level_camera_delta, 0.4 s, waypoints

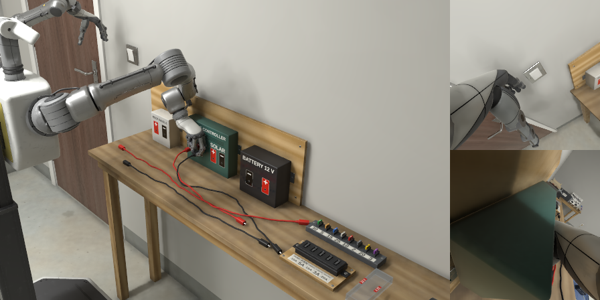R -107 928 1810, 2 100 3, 74 0 -68, 18, tips 16 33 134, 24 67 136, 6 67 134, -11 46 61. L -580 582 2203, 0 100 0, -72 0 -69, 104, tips 9 10 133, 25 -112 135, 6 -113 135, -11 -113 131. Base. Camera 1859, 0 45 89, 100 -1 0

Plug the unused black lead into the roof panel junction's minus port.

R485475494500499500508t499496500i501504499m500505500r500497509 L500500500500500500500 B500501500
